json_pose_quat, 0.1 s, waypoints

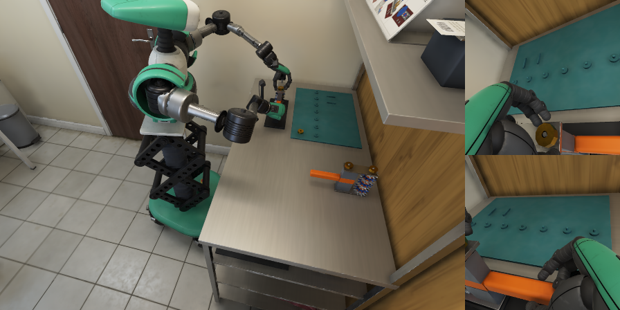R 524 67 88, 18 70 -69, 97 -25 -1, 17, tips 15 24 124, 15 68 125, 7 44 74, -10 41 66, -22 39 60. L 549 162 166, 0 -2 -100, -97 -22 1, 37, tips 16 -21 124, 24 -72 125, 7 -73 125, -10 -40 66, -21 -39 59. Base. Camera 261 -956 815, 2 70 -71, 100 -4 -1
{"right": {"position": [0.524, 0.067, 0.088], "rotation": [0.243, -0.729, -0.560, -0.309], "gripper": 0.017, "thumb": [0.015, 0.024, 0.124], "index": [0.015, 0.068, 0.125], "middle": [0.007, 0.044, 0.074], "ring": [-0.010, 0.041, 0.066], "little": [-0.022, 0.039, 0.060]}, "left": {"position": [0.549, 0.162, 0.166], "rotation": [0.009, 0.782, -0.623, 0.005], "gripper": 0.037, "thumb": [0.016, -0.021, 0.124], "index": [0.024, -0.072, 0.125], "middle": [0.007, -0.073, 0.125], "ring": [-0.010, -0.040, 0.066], "little": [-0.021, -0.039, 0.059]}, "base": [0.000, 0.000, 0.000]}

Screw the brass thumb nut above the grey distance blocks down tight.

{"right": {"position": [0.524, 0.066, 0.089], "gripper": 0.012, "thumb": [0.015, 0.028, 0.124], "index": [0.015, 0.064, 0.125], "little": [-0.021, 0.039, 0.060]}, "left": {"position": [0.550, 0.162, 0.164], "rotation": [0.004, 0.906, -0.424, 0.002], "thumb": [0.015, -0.021, 0.124], "little": [-0.021, -0.039, 0.060]}}
